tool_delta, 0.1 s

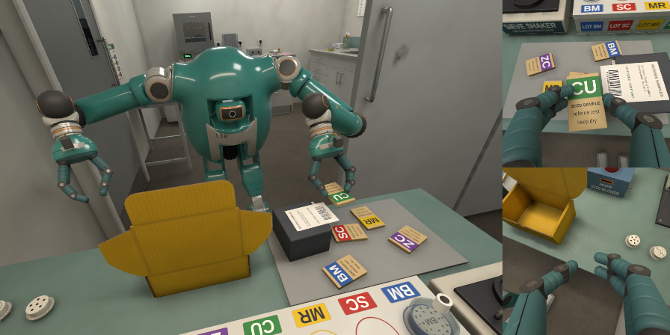R -407 327 465, 33 82 -46, -80 -1 -60, 23, tips 0 -21 145, 12 19 147, -12 19 147. L 206 381 515, 18 81 -55, -98 9 -19, 45, tips 0 33 146, 12 -25 146, -12 -35 147. Base. Camera 504, -3 51 86, 100 5 0

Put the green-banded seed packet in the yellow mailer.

R500500500500500500501t500500500i500500500m500500500 L511552486499499502485t500497499i500500500m500505499 B500500500
